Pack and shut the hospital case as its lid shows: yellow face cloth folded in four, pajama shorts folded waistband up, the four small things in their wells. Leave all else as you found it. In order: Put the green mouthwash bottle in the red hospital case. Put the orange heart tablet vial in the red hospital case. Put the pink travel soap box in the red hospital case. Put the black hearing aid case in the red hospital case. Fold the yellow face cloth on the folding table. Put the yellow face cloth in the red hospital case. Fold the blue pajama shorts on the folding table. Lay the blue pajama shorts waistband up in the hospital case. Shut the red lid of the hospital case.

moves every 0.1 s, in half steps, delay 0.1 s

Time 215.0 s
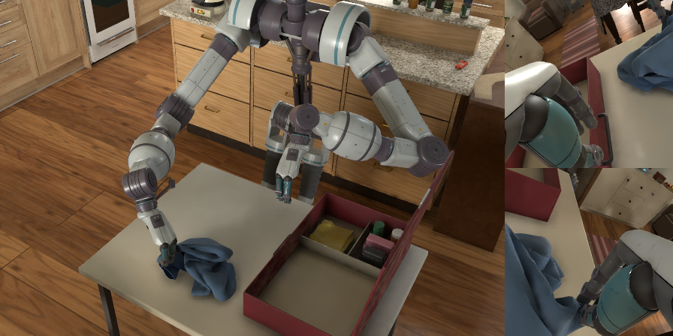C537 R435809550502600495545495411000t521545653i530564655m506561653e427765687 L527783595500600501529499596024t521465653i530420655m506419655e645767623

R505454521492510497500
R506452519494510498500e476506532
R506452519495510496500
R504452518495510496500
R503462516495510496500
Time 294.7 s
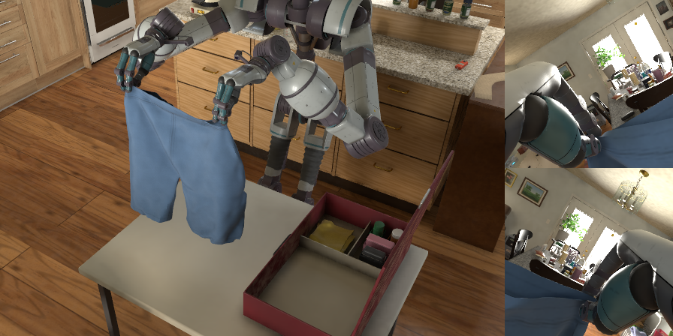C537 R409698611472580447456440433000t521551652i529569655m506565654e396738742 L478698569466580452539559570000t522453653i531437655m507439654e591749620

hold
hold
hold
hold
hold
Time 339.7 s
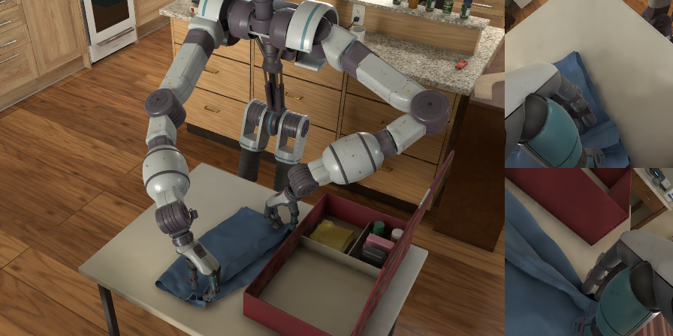C537 R463829533490598486582500442035t521530653i530586655m506585655e425746660 L529828606518598489584479449032t522468653i530416654m506415654e638722620

R508458496 L503460499
R508450496501502498500 L500450500
R506448500501506496500 L497446503501496503500
R500450506503510497500e464472504 L490446503503492503500
R492450510503514497500e454468509 L485446507504490506500
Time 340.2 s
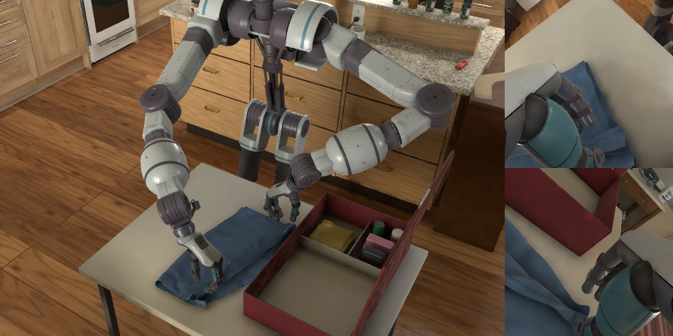C537 R465817533490599487579500439035t521530653i530586655m506585655e419741660 L529816606516598490585481452032t522468653i530416654m506415654e642717622

R489450513503514497500 L481448510502490505500
R488454517503516497500 L481448510502488505500
R489454517503516497500 L480448510504488506500
R489452517504516495500 L480448510504488508500
R488454515504516495500 L481450510504490508500
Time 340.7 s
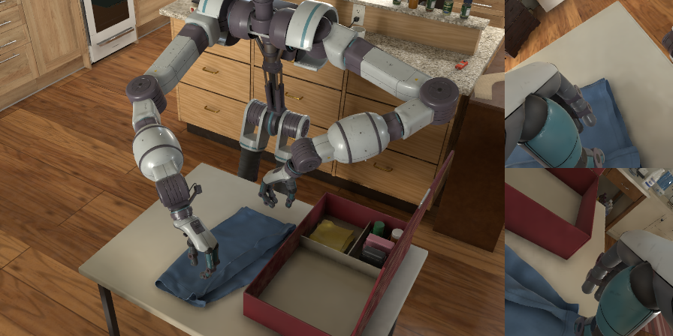C537 R462804537491599491570499429035t521530653i530586655m506585655e408734663 L524802609512599494591487460032t522468653i530416654m506415654e644713624

R491462514503512497500 L485458507502492505500
R493470508503508499500e481476506 L490470505503494503500
R498486506503504499500 L493484502
hold
R500502500
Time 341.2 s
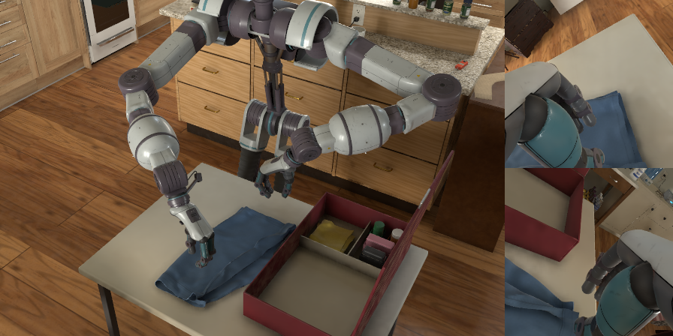C537 R460798540493599493565500424035t521530653i530586655m506585655e403730665 L521796611509599496593490464032t522468653i530416654m506415654e645712625

hold
hold
hold
R495500509500504500500t500498500i500502500m500502500 L493502495499492502500t500503500i500497500m500498500
R485498518501510498500t500495500i500505500m500505500 L483502488499486502500t500506500i500494500m500494500
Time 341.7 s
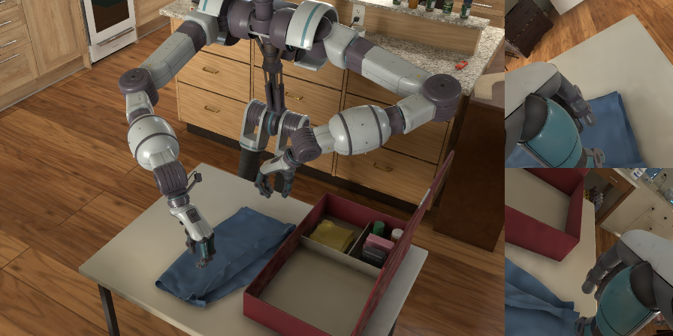C537 R460798540493600494564500423035t521530653i530586655m506586655e403730665 L521796610509600496593490466033t522469653i530415654m506415654e645712625

R474498531501516498500t500493500i500507500m500508500 L471504479499478502500i500494500
R469496540501520496500t500494500m500506500 L461504473501472504500e485506484
R465496543501520496500 L458504470500468506500
R465496543504520495500e452490538 L458502468498468506500
R465496543504522495500 L460504469499468504500
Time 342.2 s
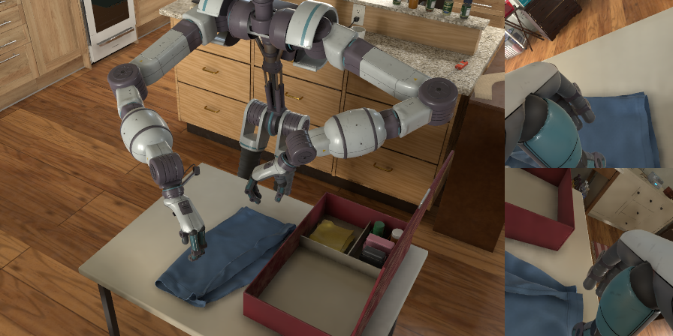C537 R453798550495600496551499414050t521523653i530593655m506593655e391729674 L511797604506600499599493489044t522474653i530409655m506409654e641714621

R465496543504522495500 L460504469501468504500
R467502545503520497500 L460506471500468506500
R465498543503520497500 L460504471498468506500
R465494543501522496500 L460504471498468506500
R467496544502522494500e464496542 L461508471498468506500
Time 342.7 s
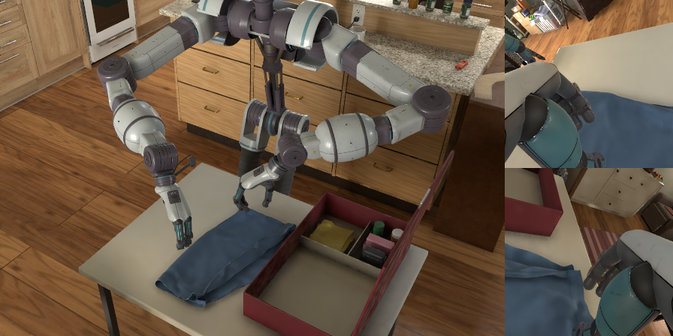C537 R444796561498600498533499406050t521523653i530593655m506593655e380728685 L501798596502600500598497517044t522474653i530409655m506409654e635719617

R469498546503522497500 L463512472499468504500
R470498547503522499500 L465514473497468503500
R474502550503524499500 L466520475496468501500
R474504554501526498500 L468522476496468499500
R476502555500526500500 L470526477496468499500
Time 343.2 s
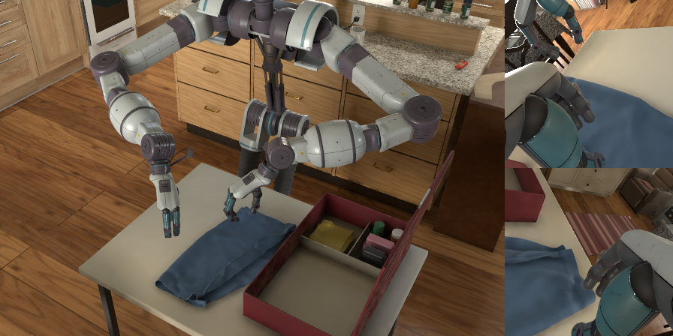C537 R437796573500600500513500401050t521523653i530593655m506593655e372729696 L492802589501600500590499544044t522474653i530409655m506409654e628726612

R478506556502526501500 L472528477494468498500
R480504555502526501500e478504539 L471528479495468496500e457536483
R478504556500526500500e477502541 L471528479495468496500e454536481
R478506556500526500500 L472528477496468499500
R478506556502526501500 L471530479496468499500
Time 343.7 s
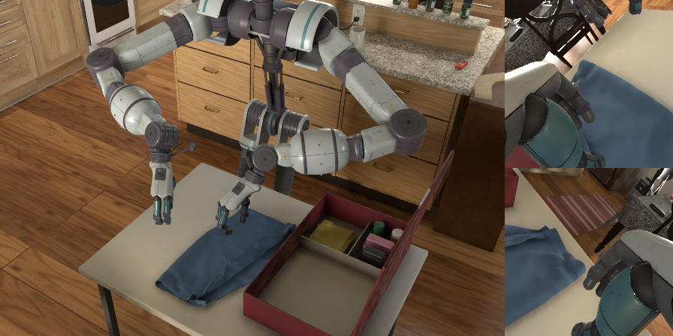C537 R431797588500600499489499401050t521523653i530593655m506593655e365731708 L484809583503600498573499568044t522474653i530409655m506409654e617735608

R478504556502526501500 L473528480495468496500
R478504554502526501500 L475532480495468496500
R481510553502526501500 L479538482497472497500
R482512549501524503500 L483544483497476497500
R486518544502522501500 L491554488e472530501
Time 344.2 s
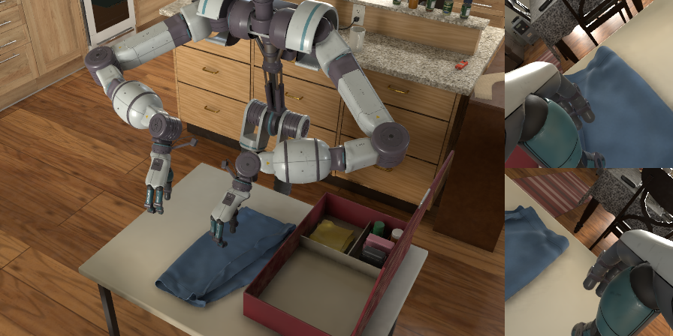C537 R425799601500600500466500406050t521523653i530593655m506593655e362735717 L478817578506600497553499585044t522474653i530409655m506409654e605746606

R490522539502518501500e494510521 L498564493e485524505
R494520530500514500500e496506516 L504556495e495518507
R497514520500510500500 L504540499
R498510512502506501500 L503522499
hold
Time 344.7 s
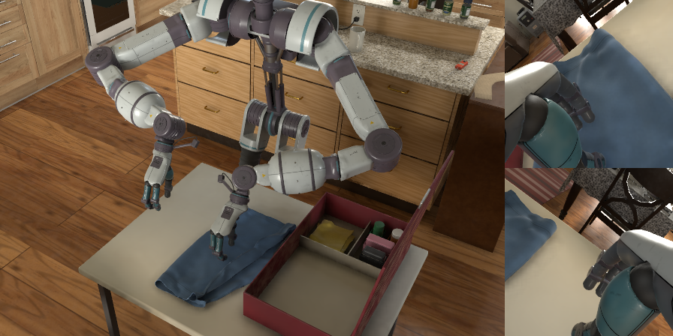C537 R424803609500600500456500410050t521523653i530593655m506593655e361737721 L479829577506600497552500585044t522474653i530409655m506409654e603751608

L498500499
R500500500500500500500
R500500500
hold
L505500498
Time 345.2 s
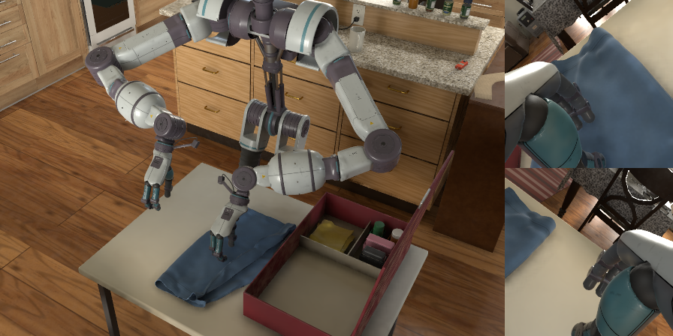C537 R423803609500600500455500410050t521523653i530593655m506593655e361737721 L478829577506600496552500585044t522474653i530409655m506409654e603751608

L511500493
L519500488
L525498484
L532498482
L533500480
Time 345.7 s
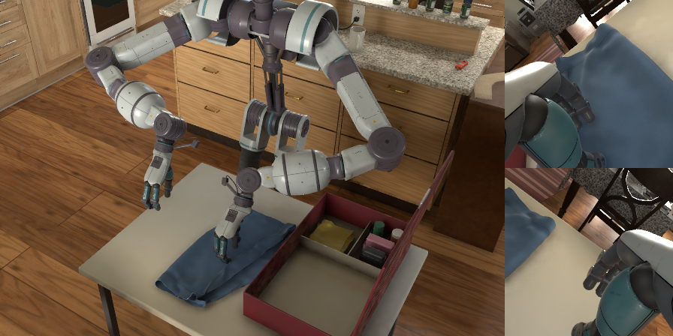C537 R423803609500600500455500410050t521523653i530593655m506593655e361737721 L483829574506600496552500585044t522474653i530409655m506409654e607748609

L533500480
L533500480
L533500480e526480505
L533500480e524478504
L533500480e524480504
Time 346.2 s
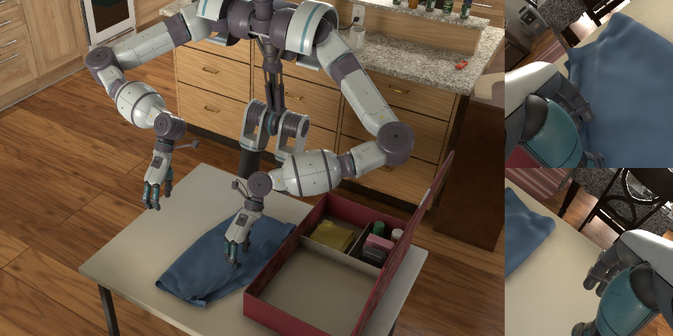C537 R423803609500600500455500410050t521523653i530593655m506593655e361737721 L492829568506600496552500585044t522474653i530409655m506409654e614744610

L535502481
L535500481500498500500
L531496479
L533498480
L533502480
